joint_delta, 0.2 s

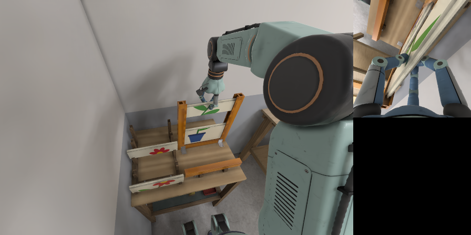R joints 6 15 83 -1 72 -6, 493 -56 330, -1 -3 -100, 100 1 -1, 9, tips 0 -16 145, 5 9 141, -5 9 142. Torso joints 209. Base. Head -12 46. Camera 55 194 739, 68 -14 -72, -20 -98 0

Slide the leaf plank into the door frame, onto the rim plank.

R499519548499432502523t500533476i472477468m529477468 B500500500 E499500
